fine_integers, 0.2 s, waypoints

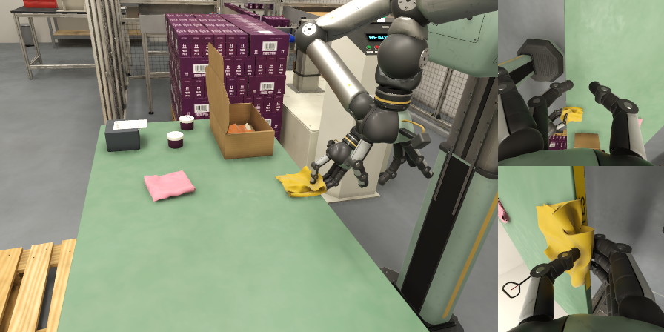R 405 -64 9, 64 1 -77, -77 1 -64, 3, tips 0 -9 143, 23 8 146, 0 11 146, -23 7 145. L 474 296 240, -1 1 -100, 100 1 -1, 24, tips 0 22 145, 23 -103 129, 0 -20 147, -23 -102 129. Base. Camera 874 817 587, -24 -84 -48, -97 25 4
40498,-6366,914,-18114,18215,-6356,257,0,-950,14263,2303,823,14580,0,1077,14619,-2303,674,14539,47416,29641,23997,-22009,-22278,-7,2410,0,2193,14506,2303,-10293,12892,0,-1987,14655,-2303,-10243,12915,0,0,0

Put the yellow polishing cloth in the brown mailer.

40633,-6395,928,-18065,18163,-6413,0,0,-850,14263,2303,823,14480,0,759,14503,-2303,640,14523,47427,29624,24005,-22003,-22271,-18,2405,0,2221,14533,2303,-10289,12903,0,-1969,14656,-2303,-10271,12889,-6,2,2
